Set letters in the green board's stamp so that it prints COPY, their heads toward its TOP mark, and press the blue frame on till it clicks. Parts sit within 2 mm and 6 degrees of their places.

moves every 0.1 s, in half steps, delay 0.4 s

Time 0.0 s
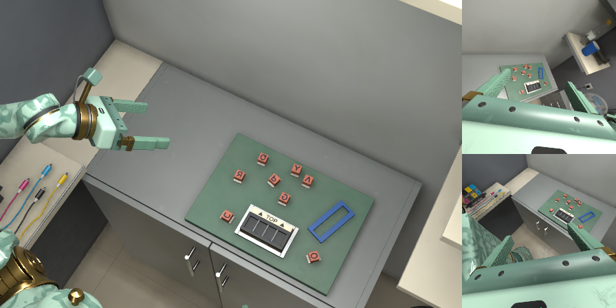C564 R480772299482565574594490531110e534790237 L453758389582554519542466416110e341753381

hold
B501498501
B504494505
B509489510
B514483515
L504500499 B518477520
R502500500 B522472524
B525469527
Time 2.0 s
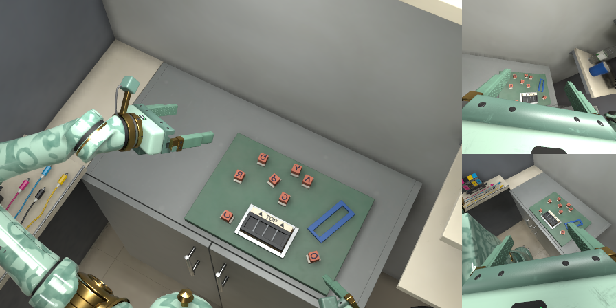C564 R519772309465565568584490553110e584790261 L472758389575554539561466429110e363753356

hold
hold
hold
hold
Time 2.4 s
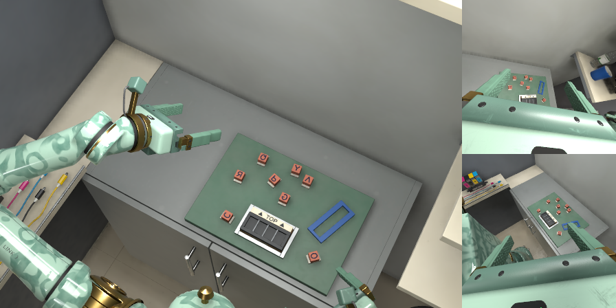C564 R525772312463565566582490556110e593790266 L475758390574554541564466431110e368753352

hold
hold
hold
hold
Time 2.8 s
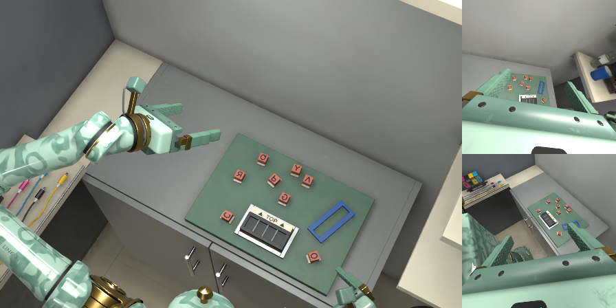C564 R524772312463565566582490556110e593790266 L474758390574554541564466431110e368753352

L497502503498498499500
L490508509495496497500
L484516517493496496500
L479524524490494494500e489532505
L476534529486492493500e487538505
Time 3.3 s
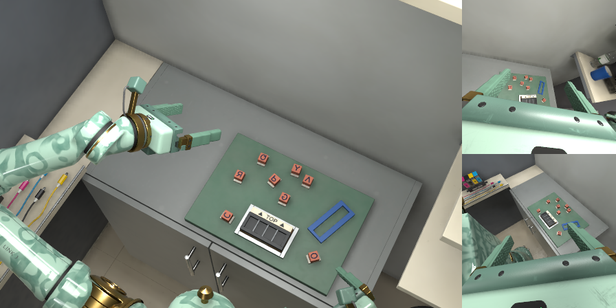C564 R525772312463565567582490556110e593790266 L474758390574554541564466431110e368753352

L476544529483492492500e487548507
L479554530480492493500e491558515
L486566528475494492500e497566519
L498576523473496492500e501572522
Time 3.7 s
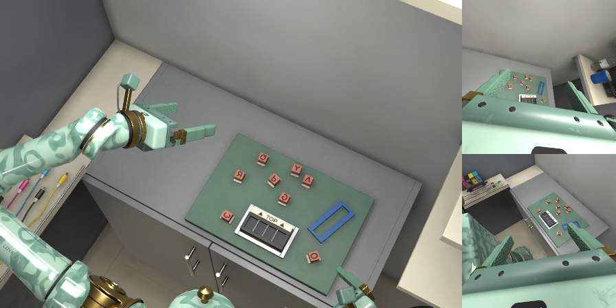C564 R525772312463565566582490556110e593790266 L471762394574553541565459436110e366758353

L511584512471500493500
L528590503471504493500e521580534
L547590498474508494500e535580539
L568590491478510495500e551580545
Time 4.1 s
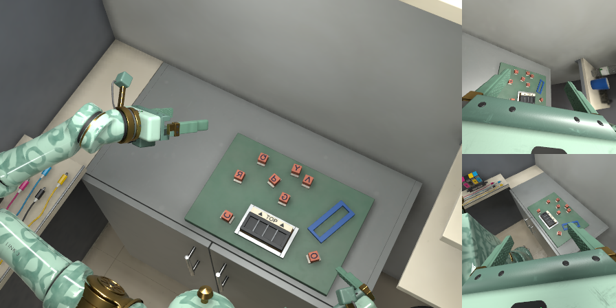C564 R525772312463565566582490556110e593790266 L468774400576555535564446446110e364770356

L586586482483514498500e562572548
L601584468488518501500e572562550
L613578451491522504500e585550551
L619572433496526507500e597538550
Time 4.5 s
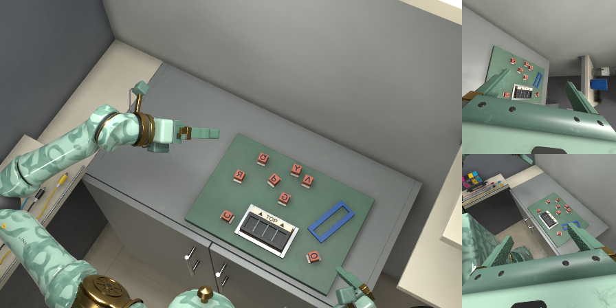C564 R524772312463565567582490556110e593790266 L476792401580557521559433455110e368787363

L620568420501530510500e604524546
L615564409507532513500e605508542
L608560403512534515500e611494538
L595560402519534518500e613482531
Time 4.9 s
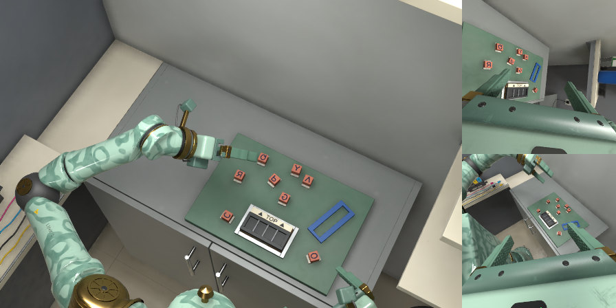C564 R525772312463565566582490556110e593790267 L497809393581559504554430453110e384800373

L580558408523532519500e609470522
L565556415529530517500e603462515
L552552427532530519500e595456509
L537550443534528518500e587452503
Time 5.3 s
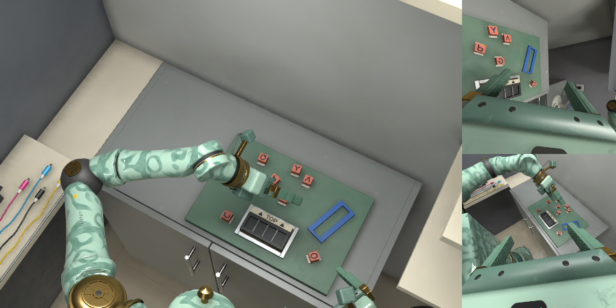C564 R525772312463565566582490556110e593790266 L520822374573567490548439437110e406803382

L527548458535524516500e578450497
L517544469534522514500e568452493
L512536481530518513500e559454489
L508530492528516512500e550460487
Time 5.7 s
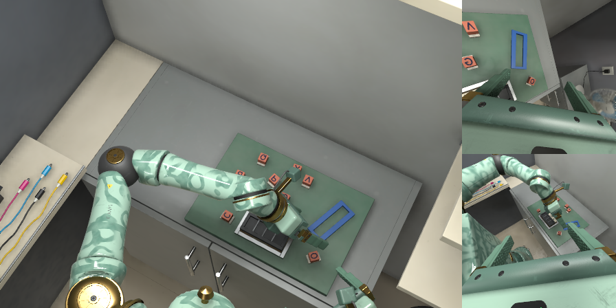C564 R525772312463565566582490556110e593790266 L533834358561579491538460417110e428796386

L504524499525512510500e542466487
L500518502520510507500e531472490
L500512502514506505500e521480493
L498508500509504502500e513488495
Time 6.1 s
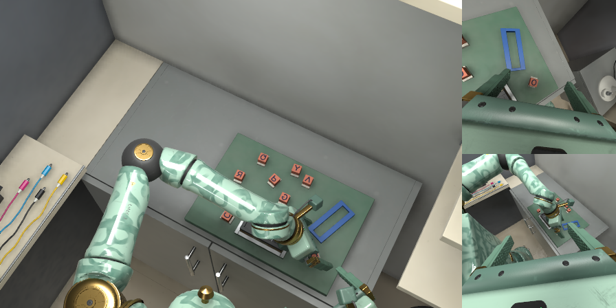C564 R525772312463565566582490556110e593790266 L537844352552585502528485405110e443786384

hold
hold
L500498500
hold
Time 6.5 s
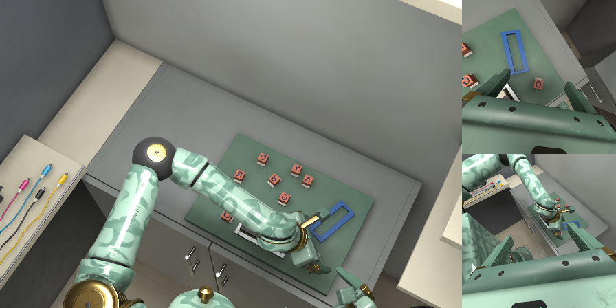C564 R525772312463565566582490556110e593790266 L537847353549587510522499403110e449780382

hold
hold
L494520493500500502460
L491540488500498502460
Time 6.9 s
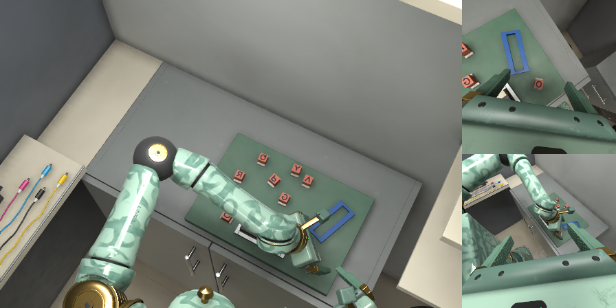C564 R525772312463565566582490556110e593790266 L537848353549587511522500402110e450779382

L493552487499498502460
L496550491500500500460
L497538497500500500461
L498522499
L500510500
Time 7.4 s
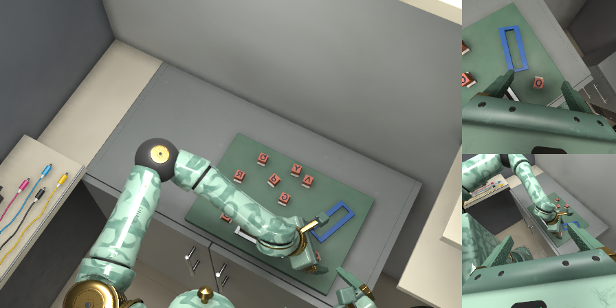C564 R525772312463565566582490556110e593790266 L536852352548587511522500402080e451781382

hold
hold
L498498499500500500469
hold
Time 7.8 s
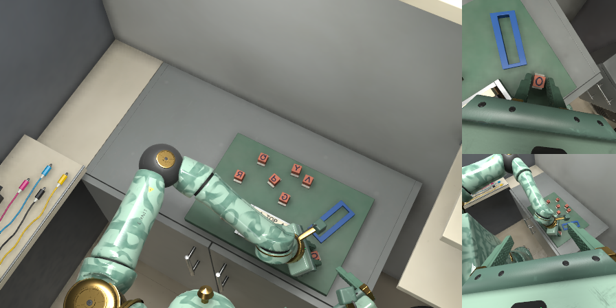C564 R525772312463565566582490556110e593790266 L536860351548587511523500403031e452787381

L500498500
hold
hold
hold
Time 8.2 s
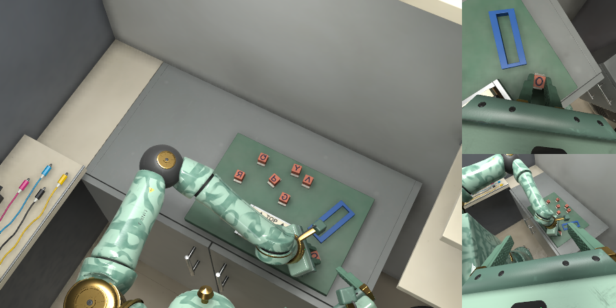C564 R525772312463565566582490556110e593790266 L535860351548587511523500403021e452787381

hold
hold
L498498499
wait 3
L500486498
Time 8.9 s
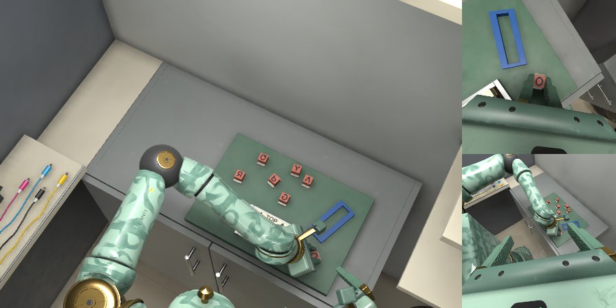C564 R525772312463565566582490556110e593790266 L536860351548587511523500403021e452787381

L500472498
L496452501500498500500
L491444506500492502500
L473452517503474505500e498452499
L452470529507454511500
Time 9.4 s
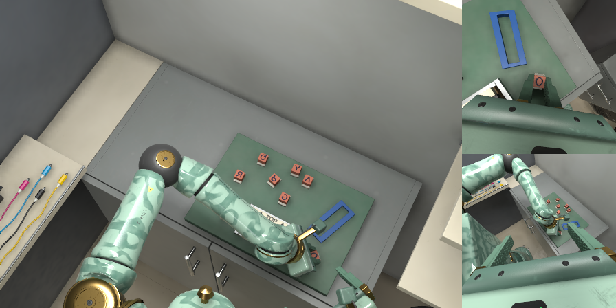C564 R525772312463565566582490556110e593790266 L535858351548587511523500403021e452787382

L435486537508442515500
L428498541507436519500
L424502542505432519500
L425502539503434520500
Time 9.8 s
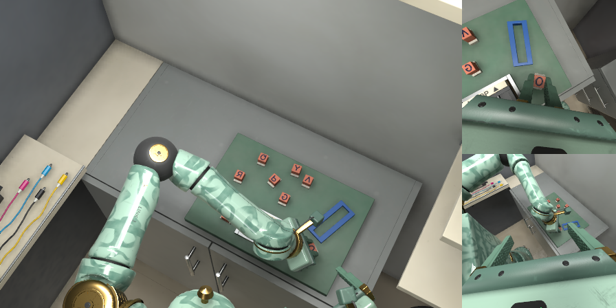C564 R525772312463565566582490556110e593790266 L532849353544588518534502406021e450779382

L439502530500448516500
L457502519499464513500
L478502510500480506500
hold
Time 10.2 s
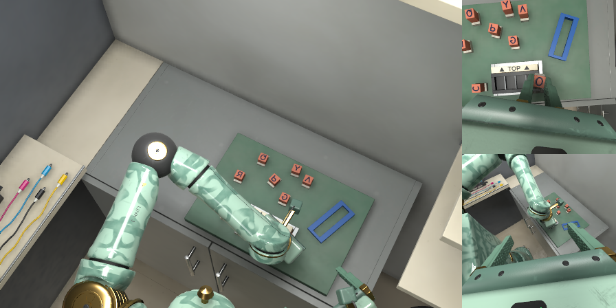C564 R525772312463565566582490556110e593790266 L517848362520591536571512431021e450774381

hold
hold
L500502500500500502500
L499506502
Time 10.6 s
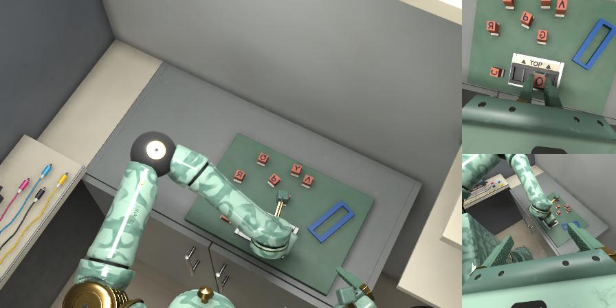C564 R525772312463565566582490556110e593790266 L510849366505592539584517448021e450772381

L499510502
L499510502
L499512502500502502500
L498512500
L500510500500500500500
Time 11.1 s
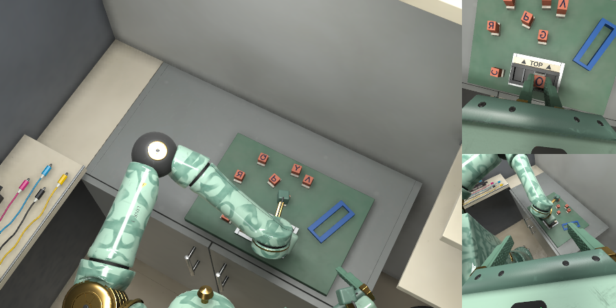C564 R525772312463565567582490556110e593790266 L510849366504592539584518449021e451773381

L502508500
L504506501
L504504501501500496500
L500504500502500485500
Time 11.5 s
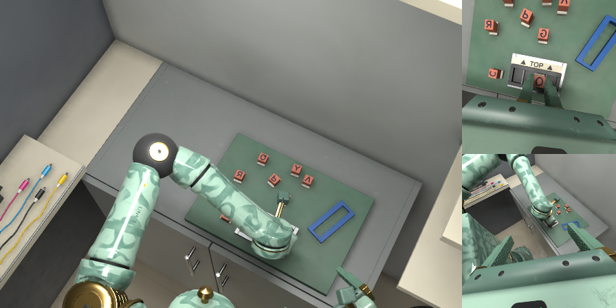C564 R525772312463565566582490556110e593790266 L510852367504592539583519448021e451774381

L498504500504500476500
L496506501504500476500
L496506501503500481500
L496506501501500481513
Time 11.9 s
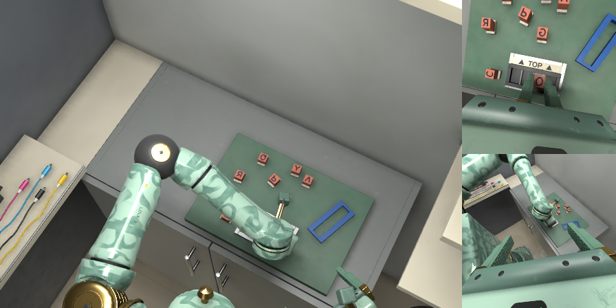C564 R525772312463565567582490556110e593790266 L510853367504592539584518448021e451775381

L496504501501500487500
hold
hold
hold
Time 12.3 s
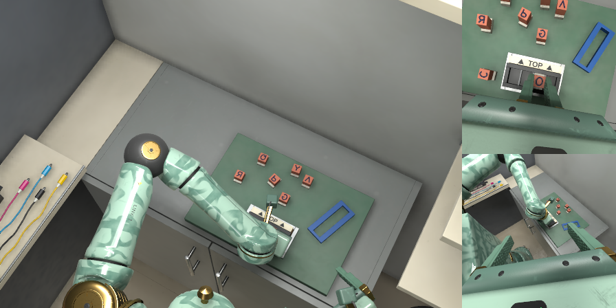C564 R525772312463565567582490556110e593790266 L510855367519589541585506448021e445778383

hold
L498488499
L498474499500500500504
L492462502e484470502
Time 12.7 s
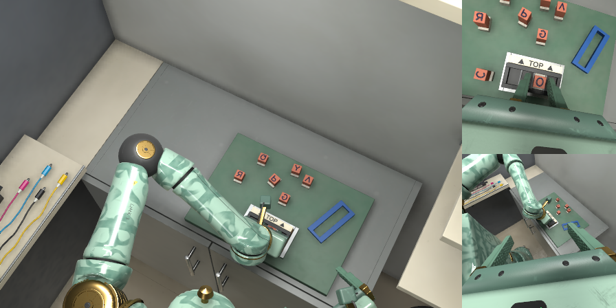C564 R525772312463565566582490556110e593790266 L509855367524588542586501448034e442780384

L482462509e472468503
L456474521500502500500
L430488534498504500500
L412498543496504501500
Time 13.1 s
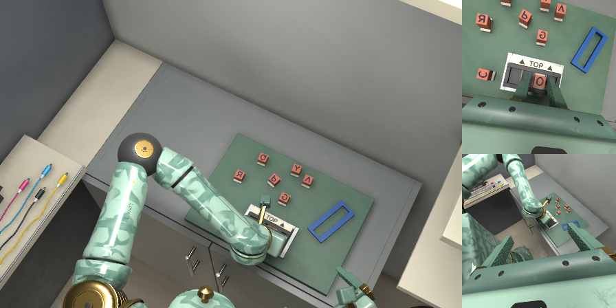C564 R525772312463565566582490556110e593790266 L509853367524588542586501448038e442778384

L408502544496504501500
L421508538498504500500
L439514528
L465516517e463502493
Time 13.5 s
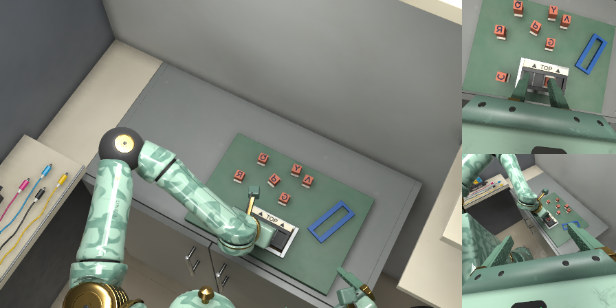C564 R525772312463565567582490556110e593790266 L501848371525588541585501447038e430774386

L487514505e489500499
hold
hold
L500500498
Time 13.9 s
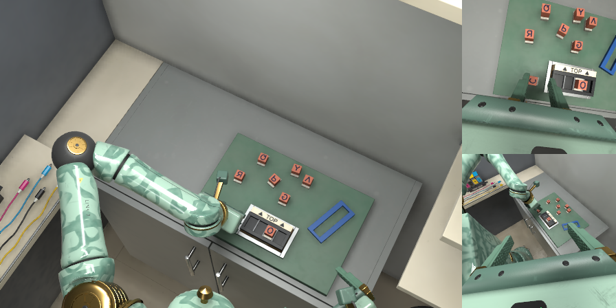C564 R524772312463565567582490556110e593790266 L485849379526589538583499445038e408776384

hold
L500500500
hold
L500506498500502500500
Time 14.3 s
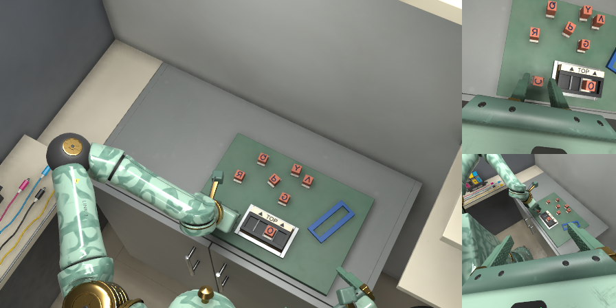C564 R525772312463565567582490556110e593790266 L483851380526589538583500445038e406776384

L501522498
L501534498499502502500
L501538498
L500532498500500500493
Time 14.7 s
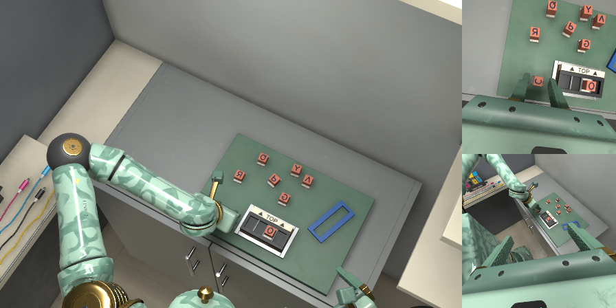C564 R525772312463565566582490556110e593790266 L483851380526589538583500445038e407776384

L500522498
L500510498
hold
L500500500
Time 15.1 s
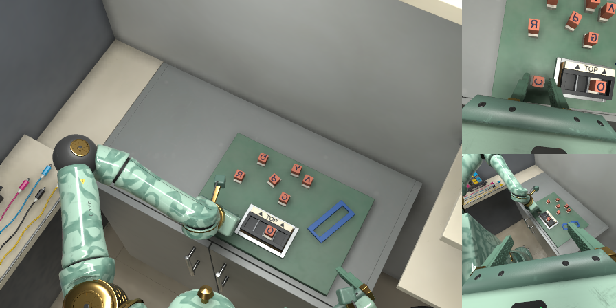C564 R525772312463565566582490556110e593790266 L484858379525589537583500444038e409780385

L498500500500500500469
hold
hold
hold
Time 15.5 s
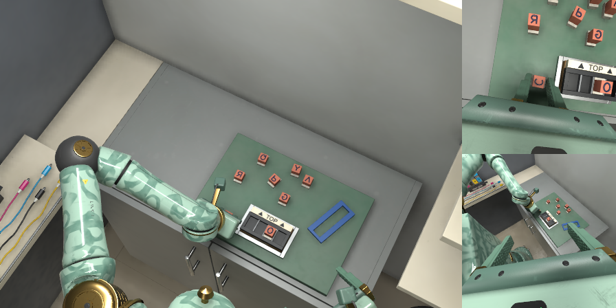C564 R525772312463565567582490556110e593790266 L484860379525589537583500444031e409782385

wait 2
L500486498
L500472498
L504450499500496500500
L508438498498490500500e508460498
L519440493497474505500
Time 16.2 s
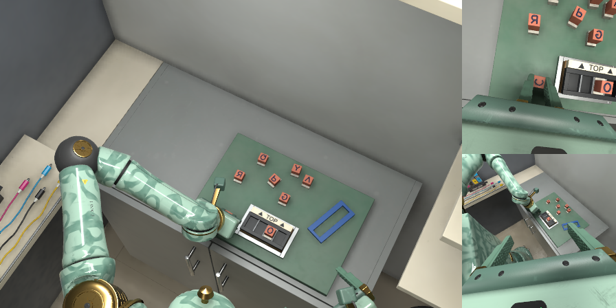C564 R525772312463565566582490556110e593790266 L484860379525589537583500444021e409782385

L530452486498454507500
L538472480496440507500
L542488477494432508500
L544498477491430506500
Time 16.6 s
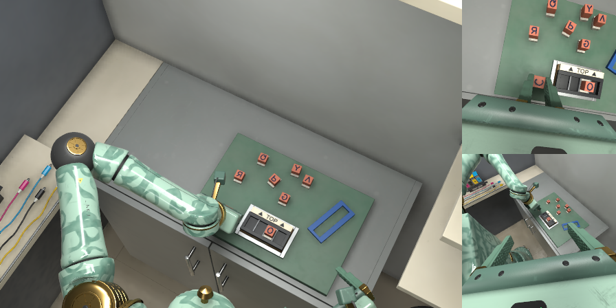C564 R524772312463565566582490556110e593790267 L485850379523590538586500449022e409777384

L543500475491430506500
L543502473491430504500
L545500472491430504500
L547500472490430502500
